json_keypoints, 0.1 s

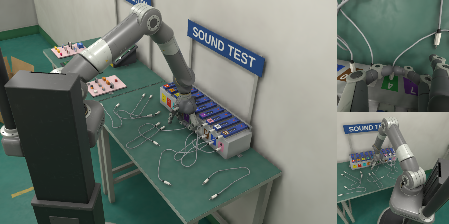R 460 -424 841, -3 -10 -99, 71 70 -9, 0, tips 0 -12 158, 30 102 173, 0 11 160, -30 100 174. Base. Camera -973 -443 1912, 82 7 -57, 9 -100 1
{"arm": {"points": [462.7, -411.5, 960.8, 452.5, -430.5, 842.4, 466.8, -416.6, 840.6], "thumb": [0.0, -11.7, 158.3], "index": [30.3, 101.5, 173.2], "middle": [0.0, 10.6, 159.8], "ring": [-30.3, 100.0, 173.5]}, "base": [0.0, 0.0, 0.000]}

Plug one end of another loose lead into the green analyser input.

{"arm": {"points": [468.2, -417.1, 963.0, 458.9, -437.2, 844.6, 473.3, -422.9, 842.8], "thumb": [0.0, -9.2, 156.4], "index": [30.3, 100.8, 173.6], "middle": [0.0, 6.6, 157.9], "ring": [-30.3, 100.1, 173.4]}, "base": [0.3, 0.0, 0.000]}
